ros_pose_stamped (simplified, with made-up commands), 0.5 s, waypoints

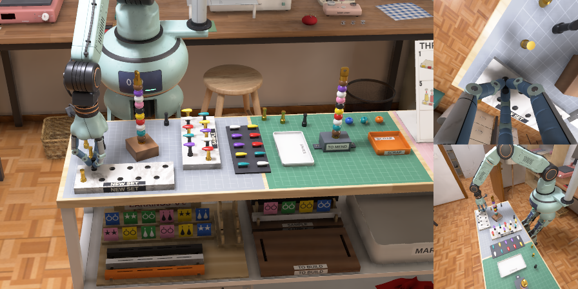R 561 -114 48, -1 0 -100, -16 99 0, 4, tips 0 -10 146, 8 4 146, -10 5 146. Base. Camera 1926 93 965, -84 8 -54, 8 100 1
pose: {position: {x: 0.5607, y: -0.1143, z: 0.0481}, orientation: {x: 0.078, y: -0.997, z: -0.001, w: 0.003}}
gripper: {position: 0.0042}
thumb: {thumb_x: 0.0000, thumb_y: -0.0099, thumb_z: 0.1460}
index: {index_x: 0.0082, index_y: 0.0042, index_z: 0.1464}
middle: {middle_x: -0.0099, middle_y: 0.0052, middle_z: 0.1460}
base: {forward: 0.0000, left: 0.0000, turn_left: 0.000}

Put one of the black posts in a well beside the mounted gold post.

pose: {position: {x: 0.5583, y: -0.1147, z: 0.0722}, orientation: {x: 0.078, y: -0.997, z: -0.001, w: 0.003}}
gripper: {position: 0.0323}
thumb: {thumb_x: 0.0000, thumb_y: -0.0243, thumb_z: 0.1463}
index: {index_x: 0.0217, index_y: 0.0122, index_z: 0.1468}
middle: {middle_x: -0.0223, middle_y: 0.0127, middle_z: 0.1463}
base: {forward: -0.0002, left: -0.0001, turn_left: 0.000}
